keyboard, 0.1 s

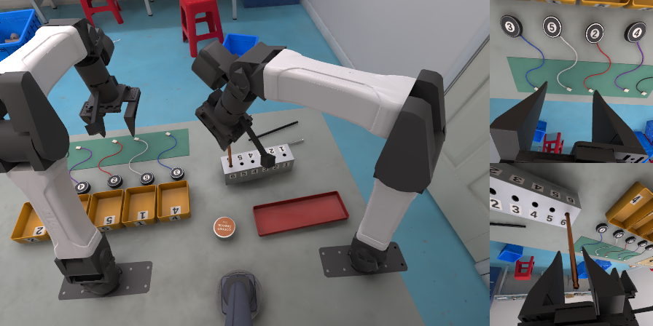R -38 480 401, -34 89 30, -66 0 -75, 34. L -339 509 462, 0 100 4, -100 0 -2, 75. Camera 635, 0 81 58, 100 0 0

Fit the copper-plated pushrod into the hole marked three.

R> a1 w1
